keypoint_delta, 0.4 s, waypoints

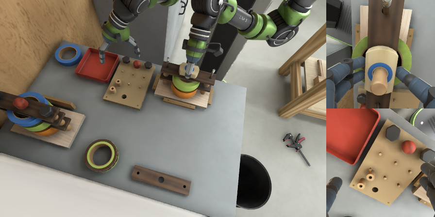R -133 566 482, -2 100 -5, 93 4 36, 120, tips 0 -69 146, 12 68 147, -12 68 147. L 132 549 422, 3 100 4, -28 4 -96, 42, tips 0 30 145, 12 -30 146, -12 -30 147. Base. Camera 1521, 5 91 42, 100 -6 0

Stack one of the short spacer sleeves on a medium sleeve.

R500500500500500500500500501t500500500i500500500m500500500 L500500500497500490503499510t500505500i500495500m500495500 B500500500
